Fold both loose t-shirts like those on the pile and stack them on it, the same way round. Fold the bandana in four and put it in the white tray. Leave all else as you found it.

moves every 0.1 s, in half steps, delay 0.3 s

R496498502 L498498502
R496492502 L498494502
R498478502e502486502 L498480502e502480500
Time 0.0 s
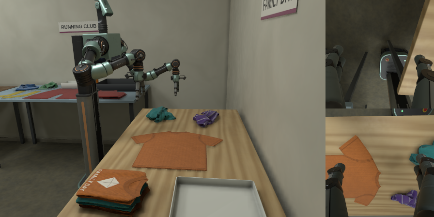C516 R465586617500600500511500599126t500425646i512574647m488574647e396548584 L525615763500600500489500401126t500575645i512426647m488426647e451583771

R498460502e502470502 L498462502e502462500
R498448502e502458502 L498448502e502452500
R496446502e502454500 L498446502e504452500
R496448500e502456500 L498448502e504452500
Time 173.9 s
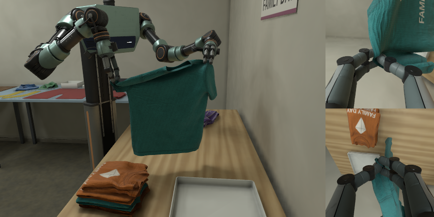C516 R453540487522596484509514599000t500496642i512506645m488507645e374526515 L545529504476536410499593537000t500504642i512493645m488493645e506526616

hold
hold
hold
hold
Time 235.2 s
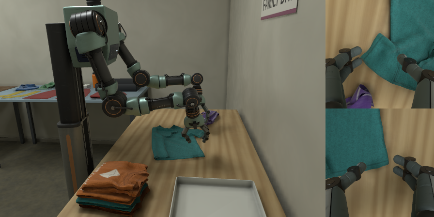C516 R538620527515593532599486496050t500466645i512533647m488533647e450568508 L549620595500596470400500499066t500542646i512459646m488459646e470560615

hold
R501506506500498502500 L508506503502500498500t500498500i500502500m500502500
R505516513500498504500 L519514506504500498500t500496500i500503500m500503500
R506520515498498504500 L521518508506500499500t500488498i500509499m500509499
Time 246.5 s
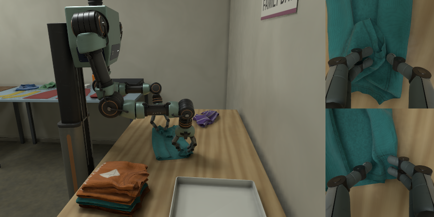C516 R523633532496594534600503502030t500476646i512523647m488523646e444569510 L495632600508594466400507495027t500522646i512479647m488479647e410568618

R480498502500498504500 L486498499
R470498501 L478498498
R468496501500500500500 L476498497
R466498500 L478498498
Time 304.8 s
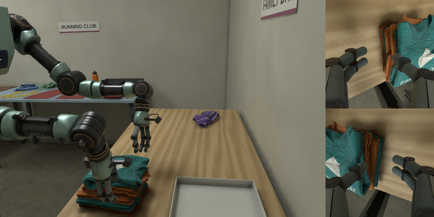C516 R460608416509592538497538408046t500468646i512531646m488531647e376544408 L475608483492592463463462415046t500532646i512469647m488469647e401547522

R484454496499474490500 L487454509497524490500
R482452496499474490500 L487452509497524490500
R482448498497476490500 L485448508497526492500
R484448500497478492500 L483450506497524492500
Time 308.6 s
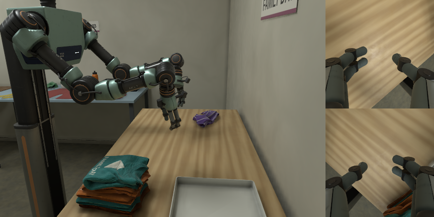C516 R508589509505592539546532417046t500468646i512531646m488531647e424549492 L518589583495592462434468432046t500532646i512469647m488469647e442550611

B525571509
B524569509
B524567509
B522565509
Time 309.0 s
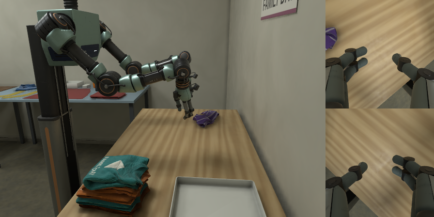C516 R524589542504592539548532418046t500468646i512531646m488531647e441549523 L533589617496592461436468431046t500532646i512469647m488469647e455550642

B522563509
B521559508
B520557508
B518553507
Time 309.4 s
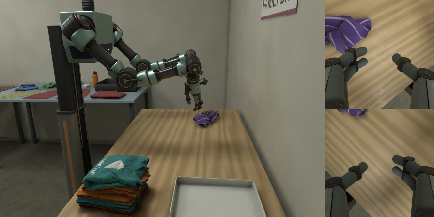C516 R539589572503592539550532420046t500468646i512531646m488531647e456549551 L545589647497592461438468429046t500532646i512469647m488469647e467550671

B517549506
B516544506
B514539505
B512534505
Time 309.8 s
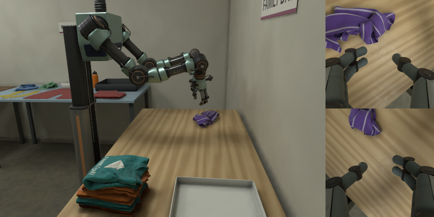C516 R550589598502592539552532421046t500468646i512531646m488531647e468549576 L554589673498592461439468428046t500532646i512469647m488469647e476550696

B510530504
B508524503
B507519502
B505513502
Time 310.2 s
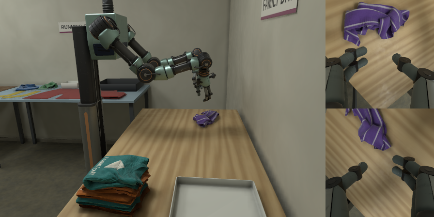C516 R557589615502592539553532422046t500468646i512531646m488531647e476549593 L561589691498592461440468427046t500532646i512469647m488469647e482550713

B503507501
hold
hold
hold
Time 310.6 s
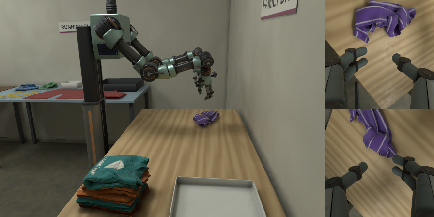C516 R560589624502592539554532422046t500468646i512531646m488531647e480549602 L563589699498592461441468426046t500532646i512469647m488469647e485550722

hold
hold
hold
hold
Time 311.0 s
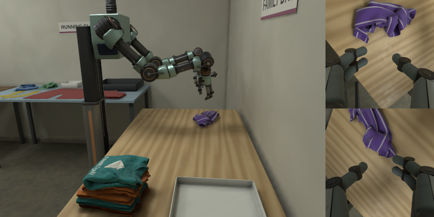C516 R560589623502592539554532422046t500468646i512531646m488531647e481549602 L563589698498592461441468426046t500532646i512469647m488469647e486550722

hold
hold
R488508499501490494500i500499500m500499500 L495510487500494502500
R478520500499482490500t500501500 L495522475502488502500t500499500i500501500m500501500
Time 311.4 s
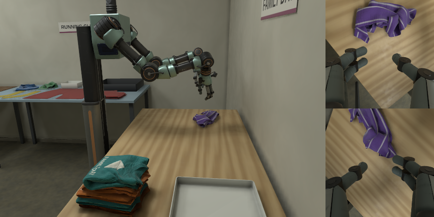C516 R561589623502592539554532422046t500468646i512531646m488531647e481549602 L564589699498592461441468426046t500532646i512469647m488469647e486550723

R474526499499478488500t500504499i500497499m500497499 L493528469502486504500
R474524499500478486500t500501500i500500501m500499500 L495526467502488504500
R474524499500476486500t500504500i500497500m500497500 L495528467502486504500i500501500
R474524499500476486500t500500501i500500501m500500501 L495528469500486502500t500498500m500501500
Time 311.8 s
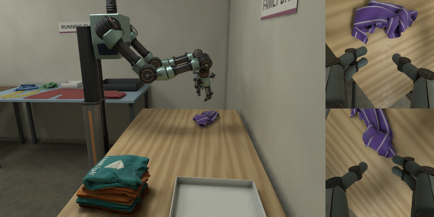C516 R559591623503592539560530425045t500468646i512531646m488531647e478551602 L563591696499592461444467424046t500532646i512469647m488469647e485551721

R474524501500476486500i500499500 L493528469500486504500t500499500i500501500
R474524501499478488500t500499500i500499500m500499500 L495528469502486504500t500498500
R476524501499478488500m500499500 L495526469502486502500t500499500i500501500m500501500
R476526499500478486500t500501500i500498500 L495528469502486502500t500498500
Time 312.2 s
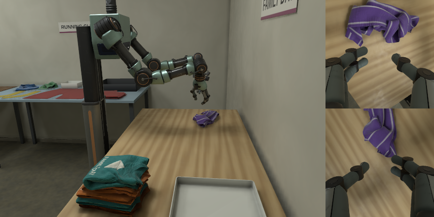C516 R553597623505592539576522438040t500471646i512529647m488529647e472556603 L563598689500592462454466418043t500531646i512470647m488470647e483553716

R474524499500478486500m500499500 L495528469502486504500t500499500i500501500m500501500
R474524499499478488500t500501500 L495526469502486504500t500499500
R474524499499476488500m500499500 L493526469500486504500i500502500m500501500
R474524499500476486500t500501500i500499500 L495528471500486502500t500499500i500501500
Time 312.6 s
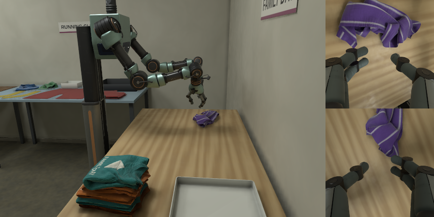C516 R548603623508591540586514451040t500471646i512528647m488528647e466560603 L562604682501593463463466413041t500529646i512471647m488471647e482553711

R476524501500478486500m500499500 L495528469502486502500i500501500m500501500
R474526501500478486500 L495528469502486504500t500498500
R474524499499476488500t500501500i500499500m500498500 L495528469502486504500t500499500i500501500m500502500
R474524499499476488500m500499500 L495526469500486504500m500501500
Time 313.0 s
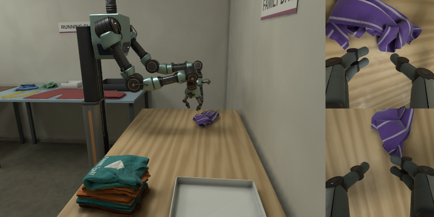C516 R544608623510591541594505466038t500472646i512527647m488527647e459563603 L562611676502593464473465410039t500528646i512472647m488472647e481553707

R476524499500478486500t500505499i500496499m500497499 L495526471502488502500i500502500m500502500
R476524499500480486500t500501500i500499500m500499500 L495524471502488502500m500501500
R484514500499486492500 L496516481500492502500i500501500
hold
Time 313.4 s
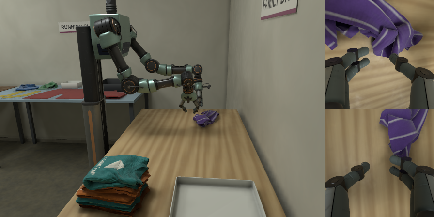C516 R539613623511590542598497481036t500473646i512526647m488526647e453566602 L561616670503593464482465408037t500527646i512473647m488473647e481553703

hold
hold
R498498502
hold
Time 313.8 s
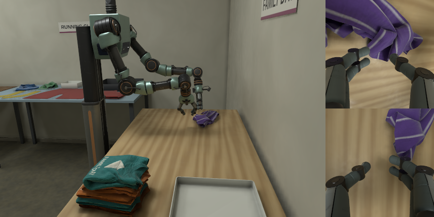C516 R536616623512589543599491491034t500474646i512525647m488525647e449567602 L561620666503594465488466407036t500527646i512474647m488474647e481552701

hold
hold
L498518500
L496540498
L494548497
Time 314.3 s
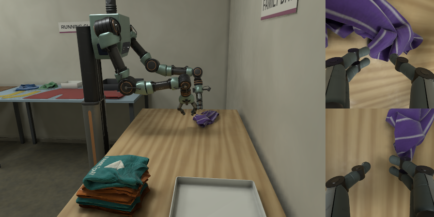C516 R536616623512590543599491490034t500474646i512525647m488525647e450567602 L561620667503594465488466407036t500527646i512474647m488474647e481552701

L496542498
L498534498
L498528498
L496524498
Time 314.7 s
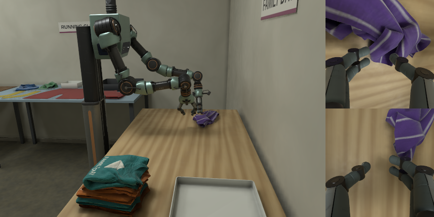C516 R536616623512590543599491490034t500474646i512525647m488525647e450567602 L561628666503594465488465407036t500527646i512474647m488474647e483550702

L496520500t500499500m500501500
L498512504t500495498i500503499m500504499
L497504506t500496500i500503500m500504500
L497498506t500496500i500505500m500504500
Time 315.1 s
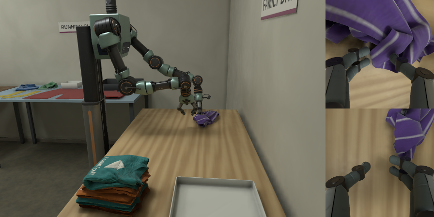C516 R536616623512590543599491490034t500474646i512525647m488525647e450567602 L561634665503594465488465407036t500527646i512474647m488474647e487547702

L497498506t500494499i500504499m500504499
L495500508t500486495i500511497m500511497
L497498508t500483494i500512496m500512496
L497498506t500481492i500515495m500515495
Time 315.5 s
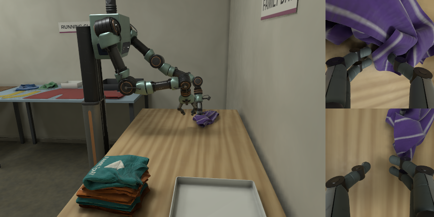C516 R536616623512590543599491490034t500474646i512525647m488525647e450567602 L561636666503594465488466407028t500523645i512477646m488478646e489545702

L497498506t500483492i500515495m500515495
L495500506i500512496m500512496
L497500508t500490496m500510497
L497498508i500510497m500510496
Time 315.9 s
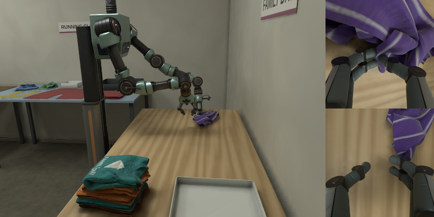C516 R536616623512590543599491490034t500474646i512525647m488525647e450567602 L561636667503594465488465407000t500504639i512491642m488491642e490545703

L497498508t500489495m500511496
L495500508t500488495i500511496
L499498508t500488494m500512495
Lt500487494i500512495m500513495
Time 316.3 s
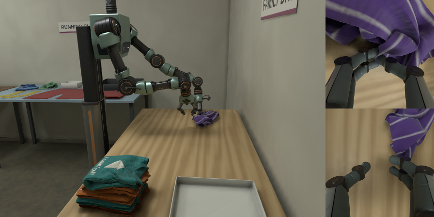C516 R536616623512590543599491490034t500474646i512525647m488525647e450567602 L561637669503594465488465407000t500504640i512492643m488492643e490544704

Lt500487493i500513495
Lm500514494
Lt500486492i500514494
Lm500514493
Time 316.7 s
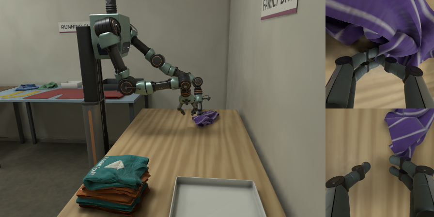C516 R536616623512590543599491490034t500474646i512525647m488525647e450567602 L561637670503594465488466407000t500503640i512492644m488492644e491544704

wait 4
L494496499
hold
hold
L496496502
hold
L496494502
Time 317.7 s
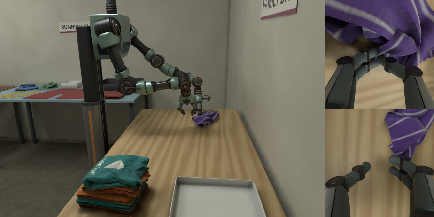C516 R536616623512590543599491490034t500474646i512525647m488525647e450567602 L561637669503594465488465407000t500504641i512493644m488493644e490545704

L498482502
L496468500
L496458500
L496454500
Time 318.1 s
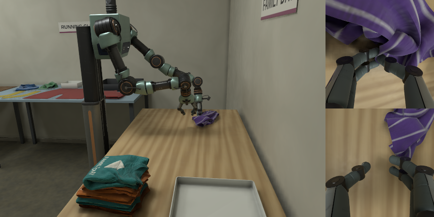C516 R536616623512590543599491490034t500474646i512525647m488525647e450567602 L561637670503594465488465407000t500504641i512493644m488493644e489545704

L498450500500498496500
L498448500499496492500
L498442500499496492500
L500438500499498492500
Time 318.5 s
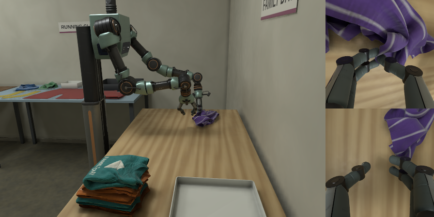C516 R536616623512590543599491490034t500474646i512525647m488525647e450567602 L561628670504594465488466407000t500504641i512493644m488493644e484550704

L502436500499498490500
L504432502499496490500
L504428502499496492500
L504424500499496492500
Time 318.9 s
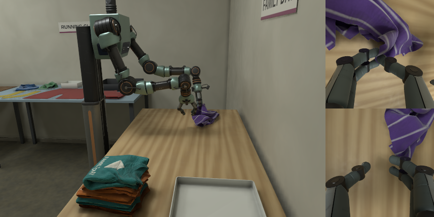C516 R536616623512590543599491490034t500474646i512525647m488525647e450567602 L562616669511593465488466407000t500504641i512493644m488493644e477555702

L504420500499498490500
L506416503497498490500
L508412503497496492500
L508414503499496492500
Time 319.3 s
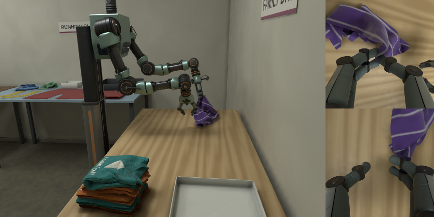C516 R536616623512590543599491490034t500474646i512525647m488525647e450567602 L563601670518592464488466407000t500504641i512493644m488493644e474557701

L504442502
hold
hold
hold
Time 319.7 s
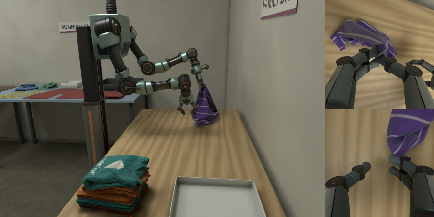C516 R536616623512590543599491490034t500474646i512525647m488525647e450567602 L565586670524590464488466407000t500504641i512493644m488493644e474556699

hold
L498498500
L500500500
hold
